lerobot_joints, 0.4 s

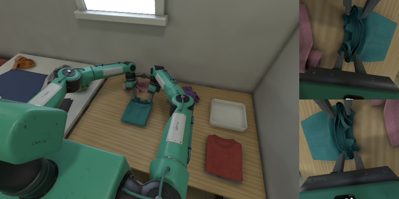R joints 76 4 -93 37 104 -89 -57, 698 -34 45, -36 17 -92, 93 0 -36, 28. L joints 82 9 -110 43 120 -83 -59, 695 84 46, -36 -17 -92, -93 0 36, 28. Torso joints 626. Base. Camera 50 -264 871, 60 22 -77, 28 -96 -5
{"right_j1.pos": 75.9, "right_j2.pos": 3.6, "right_j3.pos": -92.5, "right_j4.pos": 36.7, "right_j5.pos": 104.1, "right_j6.pos": -88.8, "right_j7.pos": -56.8, "right_grip.pos": 25, "left_j1.pos": 82.1, "left_j2.pos": 9.3, "left_j3.pos": -109.7, "left_j4.pos": 43.5, "left_j5.pos": 119.9, "left_j6.pos": -82.7, "left_j7.pos": -59.4, "left_grip.pos": 26, "t1.pos": 625.7, "forward.pos": 0.0, "left.pos": 0.0, "turn_left.pos": 0.0}

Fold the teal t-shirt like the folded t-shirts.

{"right_j1.pos": 76.8, "right_j2.pos": 4.4, "right_j3.pos": -93.8, "right_j4.pos": 38.7, "right_j5.pos": 102.6, "right_j6.pos": -83.3, "right_j7.pos": -56.3, "right_grip.pos": 30, "left_j1.pos": 83.5, "left_j2.pos": 9.4, "left_j3.pos": -111.7, "left_j4.pos": 44.2, "left_j5.pos": 119.3, "left_j6.pos": -77.1, "left_j7.pos": -60.1, "left_grip.pos": 30, "t1.pos": 625.9, "forward.pos": 0.0, "left.pos": 0.0, "turn_left.pos": 0.0}
